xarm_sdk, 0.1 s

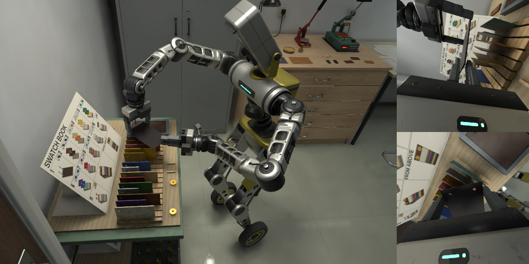R 569 -105 160, 0 0 -100, -93 -37 0, 89. L 501 6 152, 84 -54 0, 0 0 -100, 14. Base. Camera 801 786 915, -39 -65 -65, -88 47 5
right.set_servo_cartesian([569.5, -104.8, 160.1, -179.9, -0.1, -68.1])
right.set_gripper_position(688)
left.set_servo_cartesian([501.0, 5.8, 152.2, -90.1, -0.2, -122.8])
left.set_gripper_position(108)
base.move(0.0, 0.0, 0.0)

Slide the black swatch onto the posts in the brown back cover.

right.set_servo_cartesian([567.8, -108.6, 160.1, -179.9, -0.1, -67.1])
right.set_gripper_position(580)
left.set_servo_cartesian([499.2, 7.1, 152.2, -90.1, -0.2, -122.8])
